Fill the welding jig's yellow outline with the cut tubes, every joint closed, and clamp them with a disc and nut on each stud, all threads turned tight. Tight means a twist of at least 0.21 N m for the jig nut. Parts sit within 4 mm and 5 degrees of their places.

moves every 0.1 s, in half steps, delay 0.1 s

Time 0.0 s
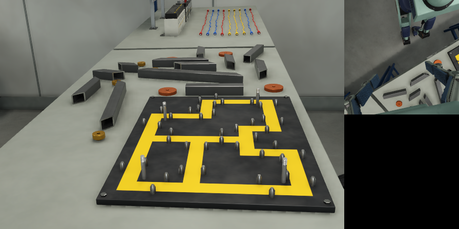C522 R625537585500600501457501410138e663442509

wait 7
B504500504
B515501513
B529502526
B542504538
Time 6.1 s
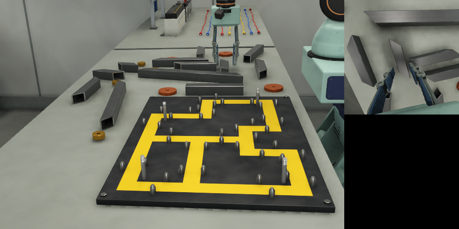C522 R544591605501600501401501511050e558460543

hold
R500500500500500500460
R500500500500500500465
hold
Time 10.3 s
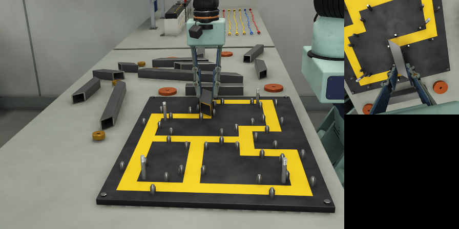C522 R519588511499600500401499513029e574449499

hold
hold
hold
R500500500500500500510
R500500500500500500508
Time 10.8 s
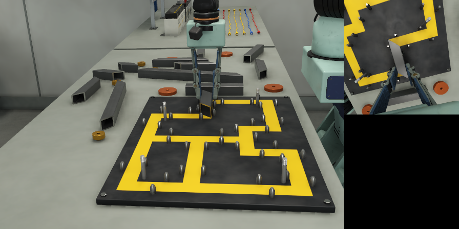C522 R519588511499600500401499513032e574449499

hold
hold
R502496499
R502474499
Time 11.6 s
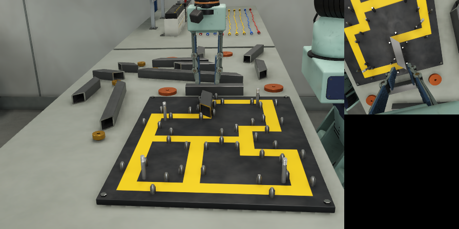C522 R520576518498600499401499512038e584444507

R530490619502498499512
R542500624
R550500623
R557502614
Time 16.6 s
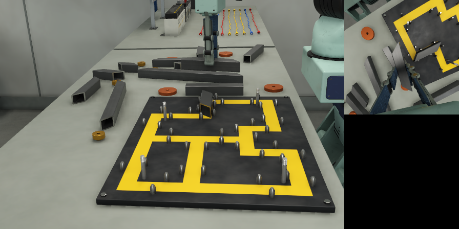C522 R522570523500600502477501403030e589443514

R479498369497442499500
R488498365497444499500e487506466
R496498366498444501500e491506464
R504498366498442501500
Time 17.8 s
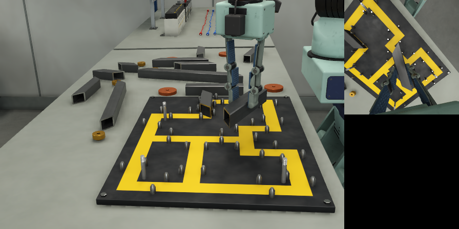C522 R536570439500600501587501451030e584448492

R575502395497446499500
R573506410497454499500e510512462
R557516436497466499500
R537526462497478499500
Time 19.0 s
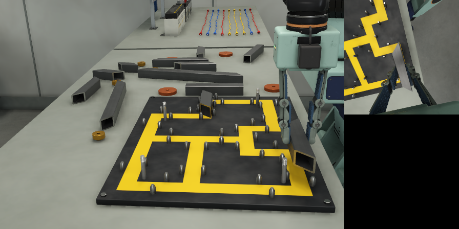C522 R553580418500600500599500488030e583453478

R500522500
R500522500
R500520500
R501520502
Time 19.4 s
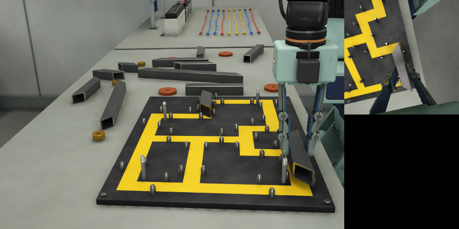C522 R553585417500600500599500488030e582455476

R500516500
R498510501
hold
hold
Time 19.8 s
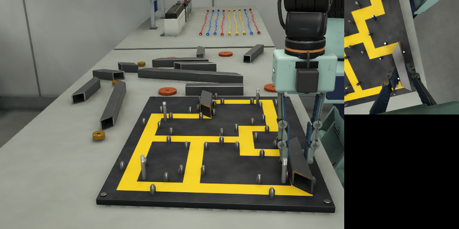C522 R553588418500600500599500488030e581456474

hold
R500500500500500500510
R500500500500500500508
hold
hold
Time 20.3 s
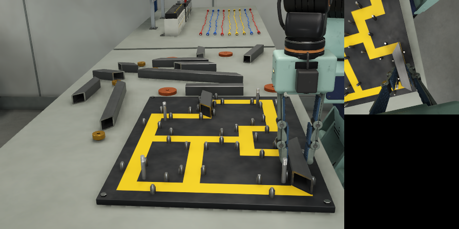C522 R552588418500600500599500488038e581456474

R500484500
R500456500
R485440519
R456440551
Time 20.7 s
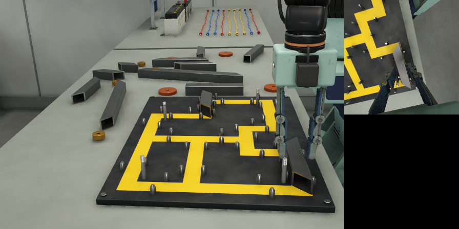C522 R552582418500600500599500488038e583453479

R431460577
R415482594501502502500
R409496599503502501512
R409500599
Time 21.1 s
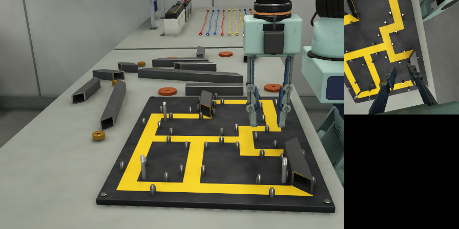C522 R536575436499600500599501487038e580449490

R410502601501502502500
R408500602
R409500599
R409500599501502502500
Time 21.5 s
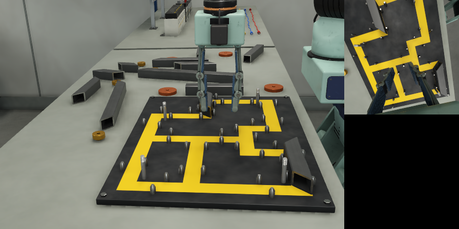C522 R516575458499600500599501486050e574450497

R410500601e463512516
R410500601
R408502602501502502500
R407500600502502504500
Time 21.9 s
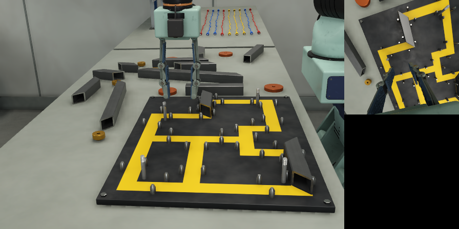C522 R496575480498600500599502485050e564453501

R408500602502502504500
R411500598
R409500599
R409500599501502502500
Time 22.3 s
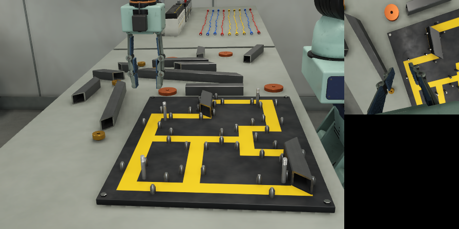C522 R475575503498600501599502484050e551461508

R411502598
R411502598500502504500
R408500602
R408500602
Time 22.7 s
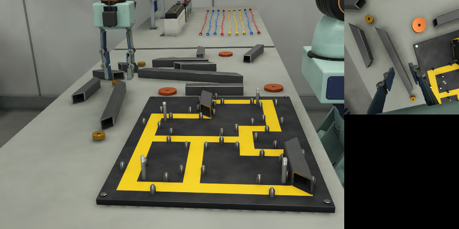C522 R455575525497600500598503483050e537473518

R415502594
R427506577502502504500
R434506569
R447516555
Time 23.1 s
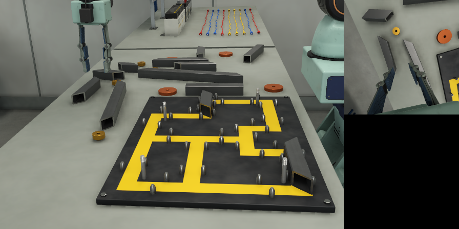C522 R437576544496600501598504482050e524495529

R462530539
R479524520
R489510505
hold
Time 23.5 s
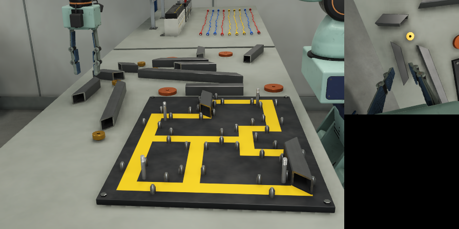C522 R431581551496600501598504482050e520509533

hold
R500524500
R501546502
R498552501
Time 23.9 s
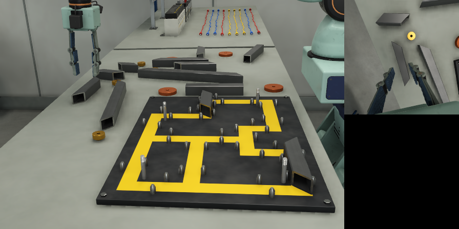C522 R431584551496600501598505482050e520509533

R498544501
R500526500
R500510500
hold
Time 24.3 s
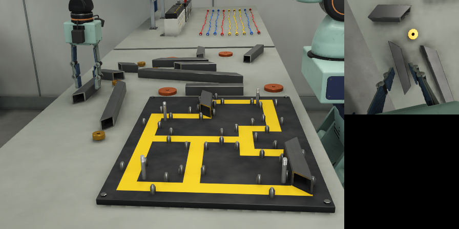C522 R431592551496600501598505482050e519511533

R500500500500500500460
R500500500500500500460
R500498500501500502460
R500500500500500500463
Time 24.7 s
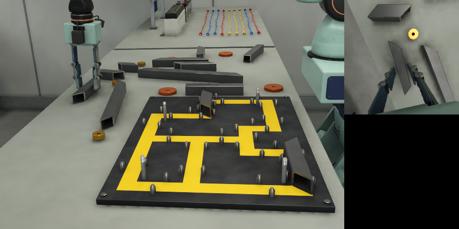C522 R431592551495600501598505482031e520510533

hold
hold
hold
hold
hold
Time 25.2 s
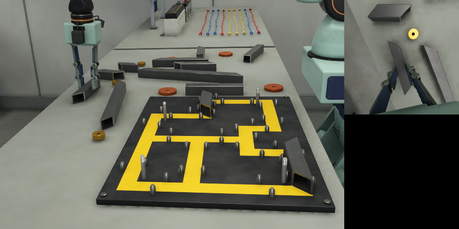C522 R431592551495600501598505482030e519511533

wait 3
R500468500
R505438497500502500500
R526414480501510502500
R547408459500520500500
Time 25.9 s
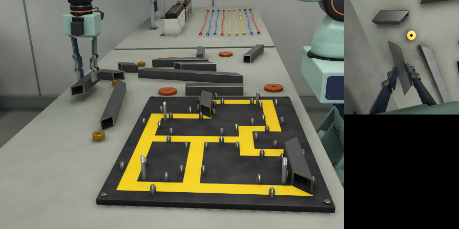C522 R433581550495600501598505479030e522501531

R567424437500528500500e555368445
R582456428499534498500e564380439
R596480419498540496500e570396438
R602488413498542496500
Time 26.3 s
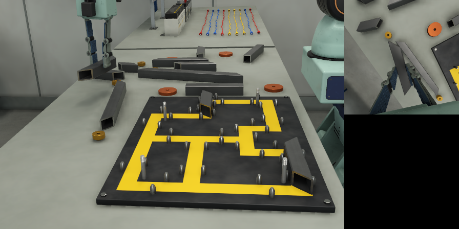C522 R450570535495600502589505455030e536474519

R603496411498542496500
R605498410498544496500
R605498410500544496500
R605496410501544497500
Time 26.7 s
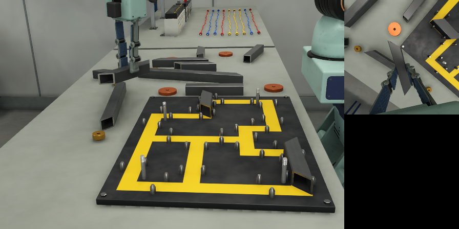C522 R473570515496600502569504428030e553459507

R606498407501544497500
R604498408498542496500
R603498411498544496500
R603498411499544498500
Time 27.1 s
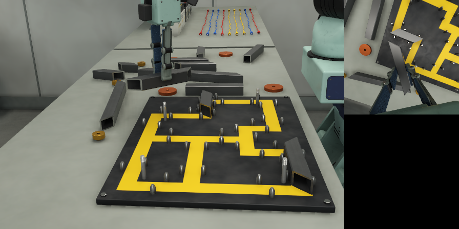C522 R496570495497600503541504409030e570450501

R603496411501544497500
R603496411501544497500
R603498411499542498500
R601498411499542498500
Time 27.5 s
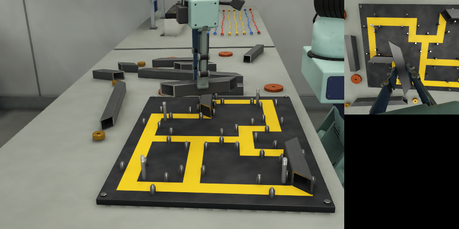C522 R519570475498600504509504401030e584446500

R583498425499536498500
R560498445501526497500
R534498470499516498500
R512498487
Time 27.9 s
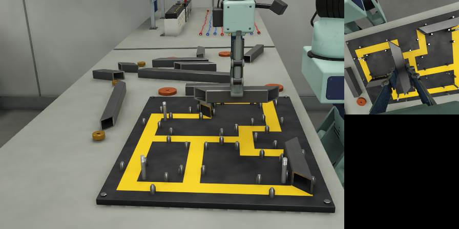C522 R533570463500600504488504401030e590444500

hold
hold
R500498500
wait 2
B499497500
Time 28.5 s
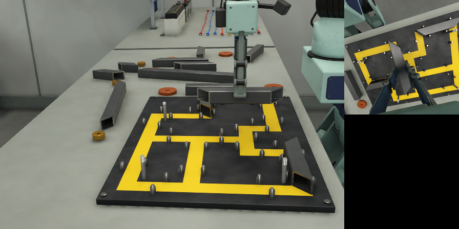C522 R533570462500600504488504401030e590444500

B499492500
R501496502 B500486500
B500481500
B500476500
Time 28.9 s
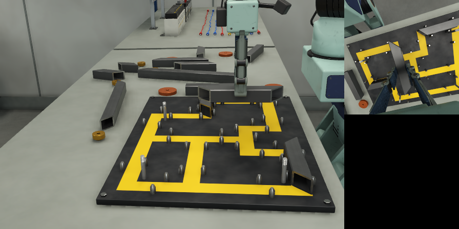C522 R534570466500600504488504401030e591444505

B500472500
B500469500
B499467500
B499465500
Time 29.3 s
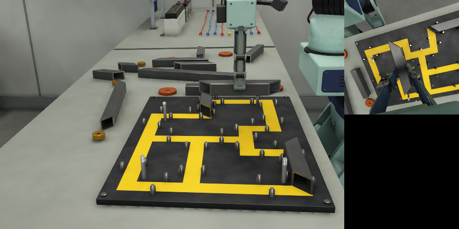C522 R535570479500600504488504401030e592444518

B500465500
B500464500
B500465500
B500467500
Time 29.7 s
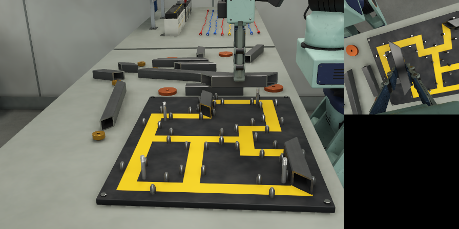C522 R537570495500600504488504401030e594444534

B500470500
B499473500
B499477500
B500481500
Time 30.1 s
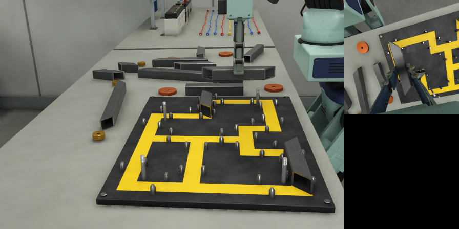C522 R539570508500600504488504401030e596444546

B500486500
B500492500
hold
hold
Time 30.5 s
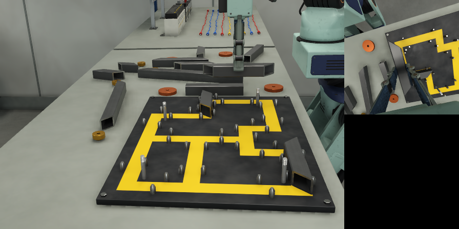C522 R540570513500600503488503401030e597444550

hold
hold
R500500500
R499518498
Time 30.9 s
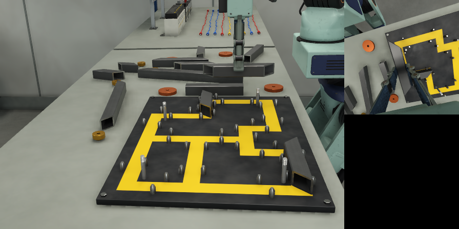C522 R540570512500600504488504401030e596445550

R500538496
R500540496
R499534498
R498526501
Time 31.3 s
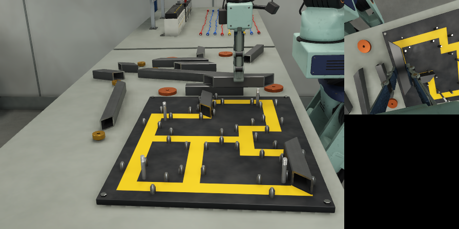C522 R540578512500600504488504401030e592447545

R499524503
R498522501
R496522500
R496522500
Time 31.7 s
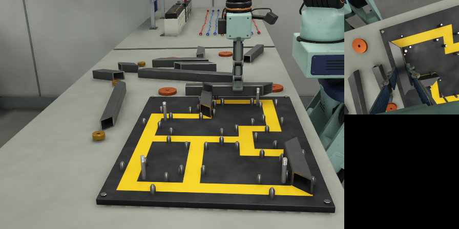C522 R539584512500600504488504401030e589448541

R498520501
R500514500
R500510500
hold
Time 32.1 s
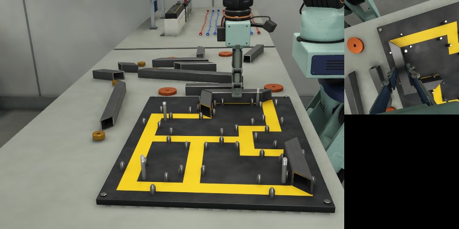C522 R539588512500600504488504401030e587450539

hold
R500502500500500500510
R500502500500500500508
hold
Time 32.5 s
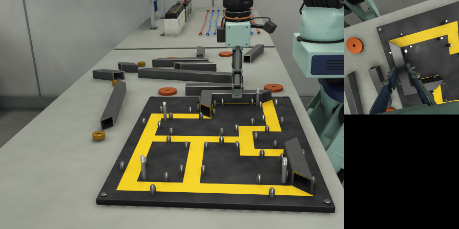C522 R539588512500600504488504401036e587450539

hold
R500494500
R500472500
R496448506
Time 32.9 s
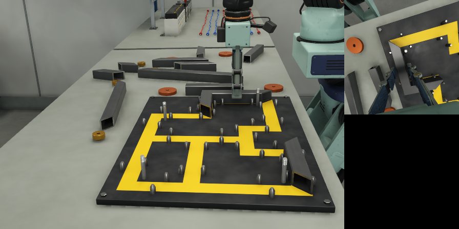C522 R539586512500600504488504401038e588449541

R474440533500502500500
R448444562500504500500
R428468585500504500500
R420490596500504500512
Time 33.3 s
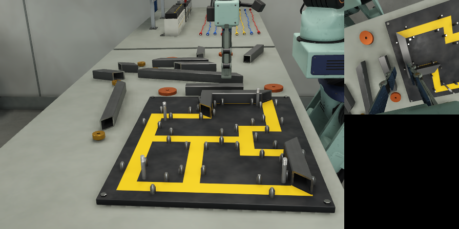C522 R529575524499600503486503401038e590446549

R415500603500506500500
R415502603500506500500
R414502601500506500500
R414500601501506502500
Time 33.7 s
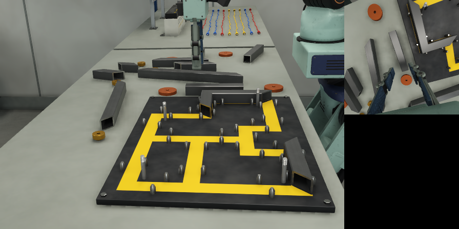C522 R510575547501600503482503402050e578450551

R415500603499506503500
R415500603499504503500
R416502600499504503500
R414500601501506502500
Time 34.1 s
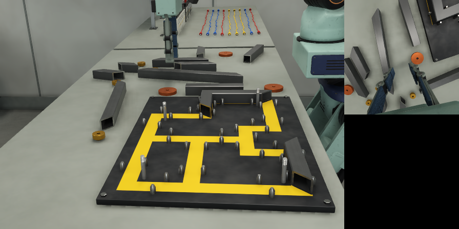C522 R491575569500600502478502402050e564456557

R415500603501506502500
R415500603499506503500
R416500600499506503500e431560541
R416502600501504502500
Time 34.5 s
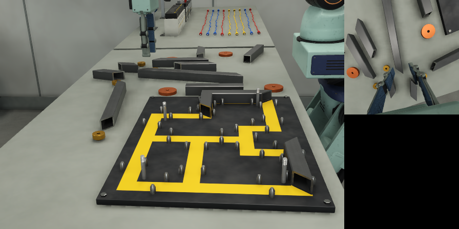C522 R473575592500600501474501404050e549468566

R417506597501504502500
R423510592499506503500
R444520566
R466530539
